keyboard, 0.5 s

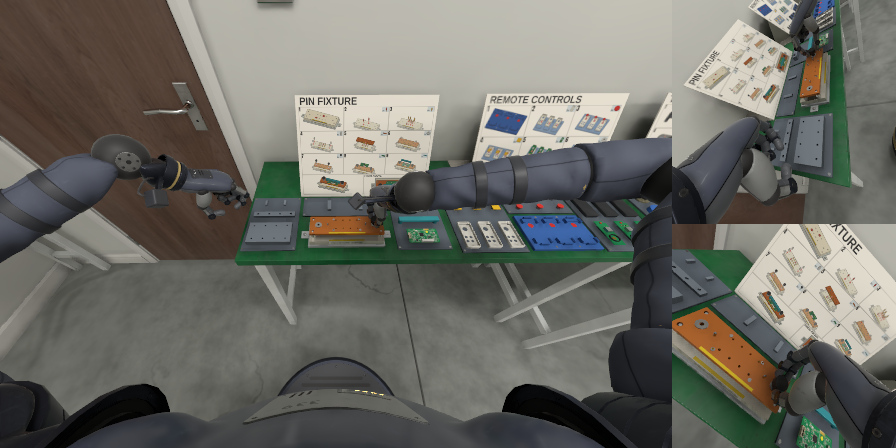R 108 471 386, -1 100 0, -16 0 99, 17, tips 15 30 125, 24 62 126, 6 62 125, -10 43 56, -22 42 51. L -261 422 367, 1 100 0, -81 1 -58, 11, tips 18 -28 106, 17 -66 108, 7 -43 74, -10 -40 66, -21 -39 59. Base. Head 0 52. Camera 1347, 0 79 61, 100 0 0

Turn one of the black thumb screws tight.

R> w1 e57 x15 index 0 1 1
